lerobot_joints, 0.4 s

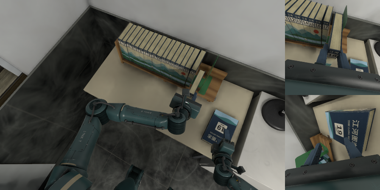R joints 78 44 -118 113 1 -60 16, 523 -167 865, 82 8 -57, -57 -5 -82, 62. L joints 65 23 -75 103 13 -83 -106, 589 52 1008, 85 0 -53, 0 -100 0, 25. Torso joints 418. Base. Camera 262 58 1695, 30 24 -92, 49 -87 -7
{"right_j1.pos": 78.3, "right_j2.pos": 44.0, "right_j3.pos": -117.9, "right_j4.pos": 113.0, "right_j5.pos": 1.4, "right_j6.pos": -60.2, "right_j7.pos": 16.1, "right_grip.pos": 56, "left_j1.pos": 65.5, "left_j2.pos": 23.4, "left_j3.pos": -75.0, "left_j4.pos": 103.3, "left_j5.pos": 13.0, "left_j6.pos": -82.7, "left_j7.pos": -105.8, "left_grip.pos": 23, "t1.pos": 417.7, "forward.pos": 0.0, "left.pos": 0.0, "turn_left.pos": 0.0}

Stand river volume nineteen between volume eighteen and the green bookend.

{"right_j1.pos": 78.3, "right_j2.pos": 43.8, "right_j3.pos": -117.9, "right_j4.pos": 112.9, "right_j5.pos": 1.6, "right_j6.pos": -60.4, "right_j7.pos": 16.1, "right_grip.pos": 56, "left_j1.pos": 63.2, "left_j2.pos": 23.4, "left_j3.pos": -76.6, "left_j4.pos": 101.6, "left_j5.pos": 9.6, "left_j6.pos": -79.9, "left_j7.pos": -104.1, "left_grip.pos": 1, "t1.pos": 417.8, "forward.pos": 0.0, "left.pos": 0.2, "turn_left.pos": 0.0}
